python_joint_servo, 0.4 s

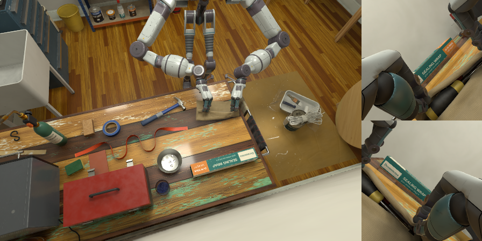R joints 81 40 -73 111 -8 -64 69, 808 -64 56, 56 -4 -83, 82 20 54, 0, tips 21 47 154, 30 61 155, 4 57 153. L joints 70 45 -57 111 0 -47 53, 817 121 59, 55 -4 -83, -78 31 -54, 0, tips 20 -50 153, 31 -59 154, 6 -62 153. Torso joints 387. Base. Camera 1440 -278 1192, -44 3 -90, 7 100 0
right.servo_j([1.420, 0.694, -1.274, 1.940, -0.138, -1.110, 1.207])
right.gripper.move(0.000)
right.move_thumb(0.021, 0.047, 0.154)
right.move_index(0.030, 0.061, 0.155)
right.move_middle(0.004, 0.057, 0.153)
left.servo_j([1.230, 0.778, -0.994, 1.932, 0.004, -0.827, 0.926])
left.gripper.move(0.000)
left.move_thumb(0.020, -0.050, 0.153)
left.move_index(0.031, -0.059, 0.154)
left.move_middle(0.006, -0.062, 0.153)
torso.move(0.387)
base.move(0.000, 0.000, 0.000)

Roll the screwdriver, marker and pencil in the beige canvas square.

right.servo_j([1.339, 0.700, -1.282, 1.968, -0.349, -1.110, 1.276])
right.move_thumb(0.026, 0.084, 0.137)
right.move_index(0.028, 0.038, 0.143)
right.move_middle(0.007, 0.049, 0.148)
left.servo_j([1.104, 0.775, -0.941, 1.964, -0.224, -0.773, 1.008])
left.move_thumb(0.026, -0.083, 0.137)
left.move_index(0.028, -0.038, 0.143)
left.move_middle(0.007, -0.054, 0.148)
